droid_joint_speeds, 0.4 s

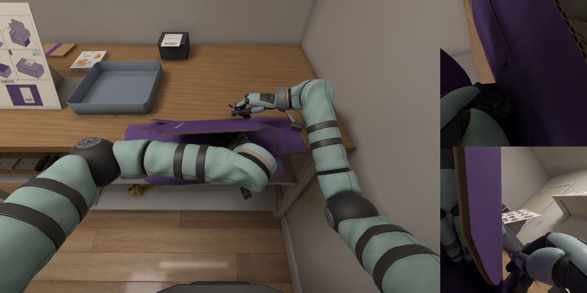R joints 54 14 4 74 106 -97 -31, 606 -61 883, 12 53 -84, 16 82 54, 0, tips 25 68 90, 16 60 105, 6 17 88. L joints 80 19 -74 102 63 -136 80, 517 -6 857, 45 66 -60, -79 60 8, 81, tips 13 10 103, 15 -84 105, 3 -89 106. Torso joints 174. Base. Head 0 40. Camera 183 -2 1282, 61 0 -79, 0 -100 0

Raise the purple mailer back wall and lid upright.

[-0.01, 0.01, 0.00, 0.02, 0.01, -0.01, 0.02, 1.00, 0.003, -0.011, 0.004, 0.000, 0.000, 0.000, 0.000, 0.004, -0.004, 0.00, -0.01, 0.00, 0.00, 0.00, -0.01, 0.01, 0.08, 0.000, -0.020, 0.005, -0.006, 0.009, 0.004, 0.001, 0.004, 0.000, 0.000, 0.000, 0.000, 0.000, 0.00, 0.00]
